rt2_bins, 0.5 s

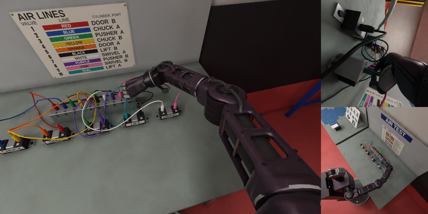R 589 148 87, 48 70 -53, -82 57 2, 0, tips 13 30 90, 16 46 92, 6 38 53, -8 36 47, -18 35 43. Base. Head 0 50. Camera 126 0 534, 64 0 -76, 0 -100 0

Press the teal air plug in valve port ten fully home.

0 129 128 133 126 124 128 255 127 122 132 126 135 133 128 128 130 128 128 129 128 128 129 128 128 128 128 128
